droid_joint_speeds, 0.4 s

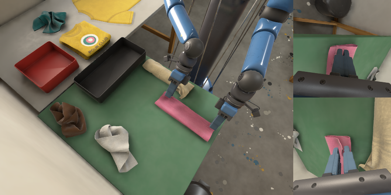R joints -51 -8 97 -28 -68 -33, 397 20 834, 56 0 -83, -83 0 -56, 13. L joints 10 -22 109 7 -53 -103, 411 252 834, 56 0 -83, 83 0 56, 3. Torso joints 763. Base. Camera 763 158 1503, -38 -28 -88, -60 80 1

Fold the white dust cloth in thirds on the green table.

[-0.01, -0.01, 0.03, 0.00, -0.02, 0.00, 0.72, -0.01, -0.02, 0.04, -0.02, -0.01, 0.03, 0.71, 0.000, 0.000, 0.000, 0.000]
